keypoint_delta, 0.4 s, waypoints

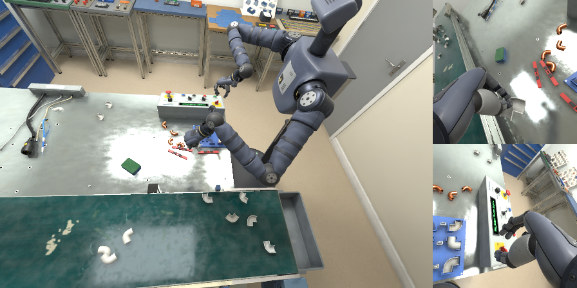R 124 735 855, 1 100 -1, -90 1 44, 31, tips 15 24 125, 24 70 126, 7 70 125, -10 40 66, -21 40 59. L -13 754 491, 13 99 -2, 99 -13 -4, 0, tips 15 -39 125, 17 -52 126, 7 -44 68, -10 -41 61, -22 -40 55. Base. Camera 1011, 11 83 55, 99 -13 0

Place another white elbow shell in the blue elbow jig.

R500500500505500498496500502t500500500i500500500m500500500r500500500l499500499 L492529620497499487498499497t501494498i501506499m500500500r500500500l500501500 B500500500
